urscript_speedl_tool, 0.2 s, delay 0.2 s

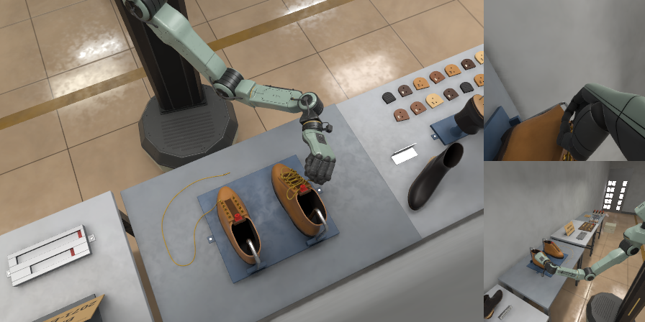R 207 1075 378, -30 55 -78, 39 -67 -63, 0, tips 22 48 128, 25 63 130, 8 51 86, -14 48 76. Camera 1236, -2 92 39, 100 2 0

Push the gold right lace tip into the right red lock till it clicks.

speedl(in_tool([0.018, -0.014, 0.000, 0.16, -0.51, -0.48]), a=5)
rq_move(255)
set_thumb([0.000, 0.000, 0.000])
set_index([0.000, 0.000, 0.000])
set_middle([0.000, 0.001, -0.006])
set_ring([0.000, 0.003, -0.009])
